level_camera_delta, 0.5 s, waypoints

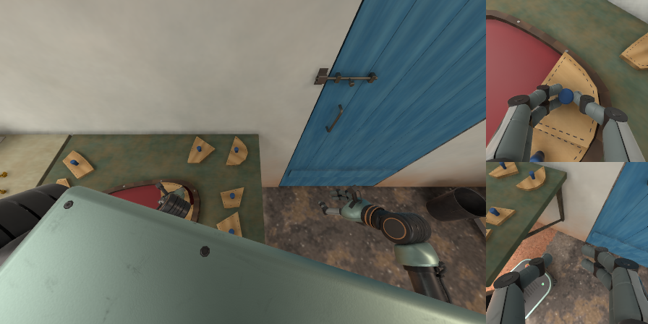R 310 615 204, -30 78 55, 88 0 47, 44, tips 0 -31 146, 12 30 147, -12 29 146. L -300 704 253, -41 79 46, 74 0 67, 13, tips 0 16 145, 12 -15 146, -12 -15 146. Base. Camera 776, 0 86 51, 100 0 0

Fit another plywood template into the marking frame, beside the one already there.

R500500500500500500499t500501499i500500500m500500500 L498506502502503497487t500485493i500512495m500513495 B500500500
